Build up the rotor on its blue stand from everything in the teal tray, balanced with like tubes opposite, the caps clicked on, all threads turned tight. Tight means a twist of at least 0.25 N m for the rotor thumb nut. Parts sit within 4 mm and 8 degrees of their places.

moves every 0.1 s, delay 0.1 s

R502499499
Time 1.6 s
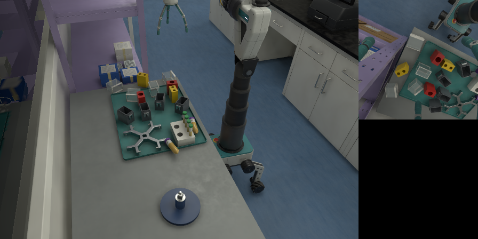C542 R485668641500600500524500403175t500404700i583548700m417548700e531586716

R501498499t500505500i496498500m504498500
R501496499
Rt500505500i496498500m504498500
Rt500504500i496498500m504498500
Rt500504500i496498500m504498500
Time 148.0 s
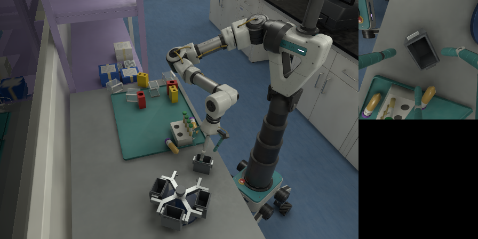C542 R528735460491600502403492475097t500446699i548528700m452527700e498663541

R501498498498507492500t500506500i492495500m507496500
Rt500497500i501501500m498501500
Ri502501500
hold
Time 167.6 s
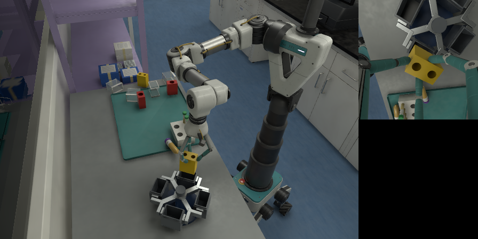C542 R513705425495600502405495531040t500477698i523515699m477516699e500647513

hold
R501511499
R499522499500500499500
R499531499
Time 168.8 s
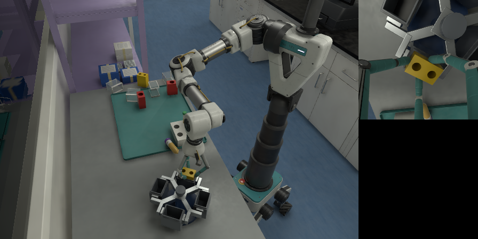C542 R512731425497600502405496531040t500477698i523516699m476516699e503659515

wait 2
R502499500t500505499i485495496m514496496
Rt500500499i500500501m500500501
Rt500499500i501500500m499500500
Rt500498500i501501500m499500500
Rt500498500i501501499m499501499
Rt500497500i502501500m498501500
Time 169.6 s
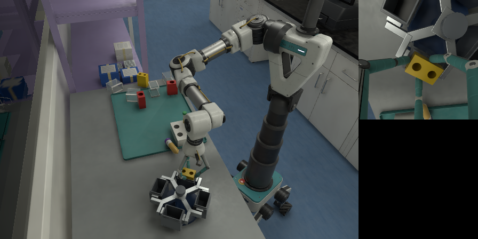C542 R512731425496600502405496531045t500475698i526517699m474517699e503659515

Rt500493500i504502500m496502500
Rt500493501i504501500
Ri502500500m498500500
Rt500498501m500499500
R501491502t500499500i500499500
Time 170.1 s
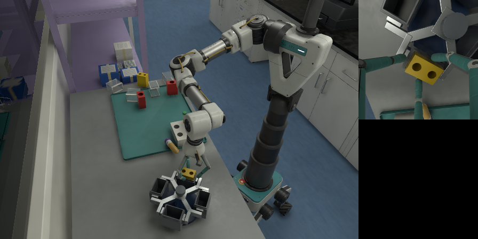C542 R512731425496600502405496531055t500467699i530518699m470518699e503659515

R500477506t500499500
R498470518499499500500t500496500i503501500m497501500
R495473538500497500500
R493484555500495500500e482491554
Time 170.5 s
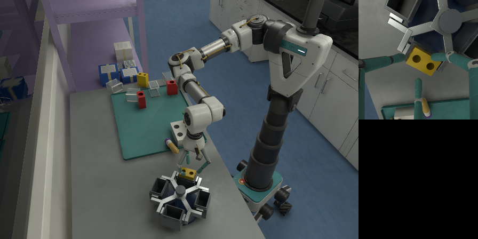C542 R511725428496600501405496530058t500464699i531518699m469518699e502657517

R491493564501494499500
R491499567501494499500
R491501567501495499500
R492502566501495499500
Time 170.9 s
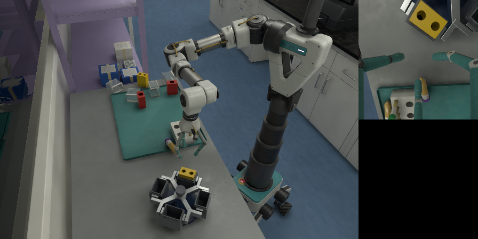C542 R508722450496600501403496523061t500463699i532519699m468518699e496655537

R492501566500495499500
R493502566501494499500
R492501566501494500500
R493502566501494500500e511482568
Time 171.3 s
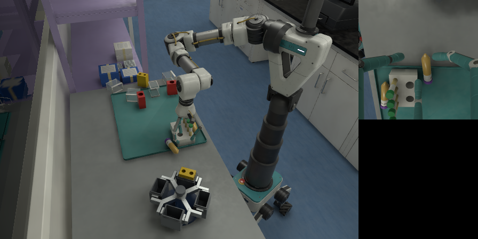C542 R504723473497600500402497517061t500463699i532519699m468518699e495653561

R492501566501495500500
R493502567501495499500
R493502567501495499500
R493501567500495499500
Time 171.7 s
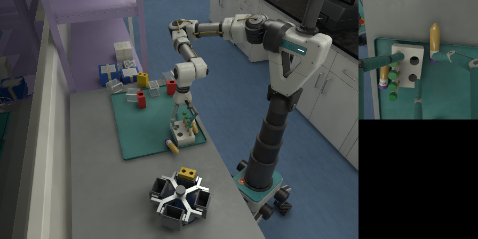C542 R501724497497600501401497511061t500463699i532519699m468518699e500647584

R493501566500495499500
R493501566500494500500
R494502566501494500500
R494502566501494500500
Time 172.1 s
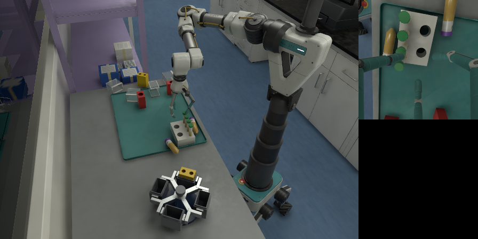C542 R498725520498600500400498504061t500463699i532519699m468518699e511637606

R494502567501495499500
R494502567500495499500
R494502567500495500500e547466537
R494503567500495500500
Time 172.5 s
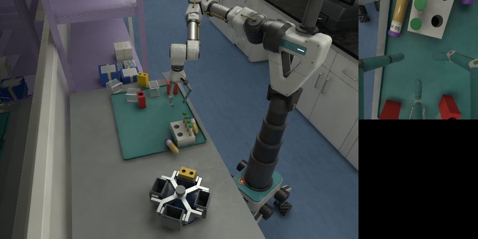C542 R495726543499600500400499497061t500463699i532519699m468518699e525625622

R495503566500495500500
R495503566500494500500
R495503566500494500500
R495503567501494500500
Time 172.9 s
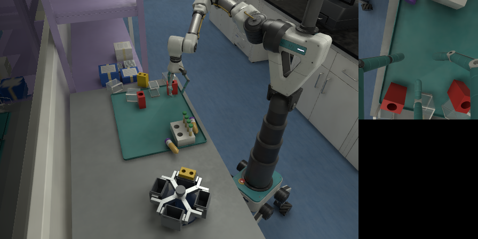C542 R493728566499600500400499490061t500463699i532519699m468518699e540614632

R495503567501495499500e530481510
R495503567500495499500e527486508
R495503566500495500500e523489506
R496503560500495500500e519491505
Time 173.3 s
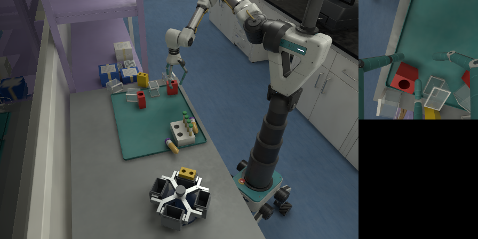C542 R491730590500600500401500484061t500463699i532519699m468518699e551606636

R497502548501496500500
R498501531501497500500
R500500516
hold
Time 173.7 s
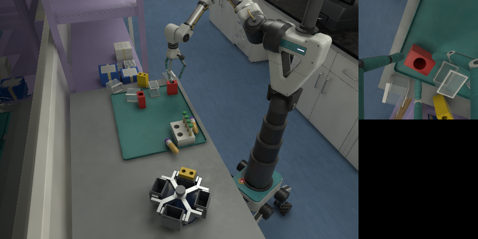C542 R489731606500600500402500479061t500463699i532519699m468518699e557603638

hold
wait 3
R500498498
R499498497
hold
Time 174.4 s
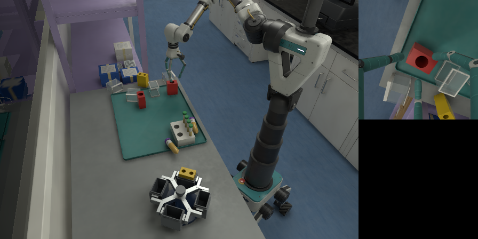C542 R489731607500600500402500479061t500463699i532519699m468518699e558603638

hold
hold
hold
R502511500
R502522500
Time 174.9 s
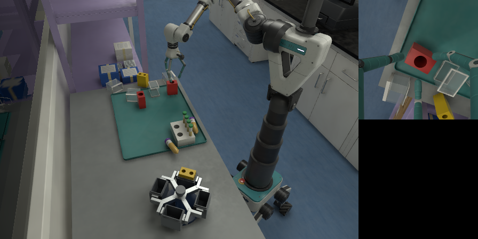C542 R489730606500600500402500479061t500463699i532519699m468518699e557603638

R502528501
R501524501
R501515500
hold
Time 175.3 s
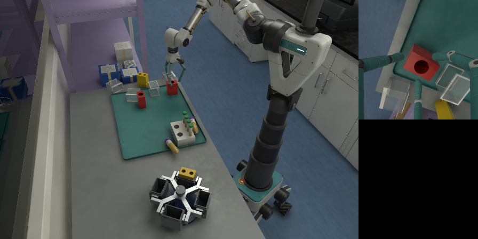C542 R489739607500600500402500479061t500463699i532519699m468518699e553606637

hold
Rt500503500i498499500m502499500
Rt500505500i496498500m504498500
Rt500505500
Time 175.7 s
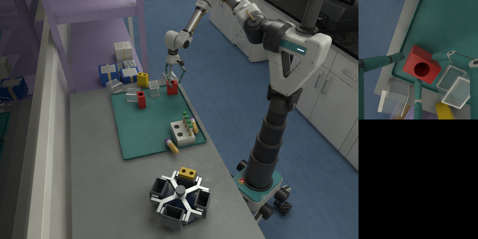C542 R489741607500600500402500479059t500465699i531518699m469518699e552606636

Rt500505500i496497500m504498500
Rt500505500i496497500m504498500
Rt500505500i496497500m504498500
Rt500505500i496498500m504498500
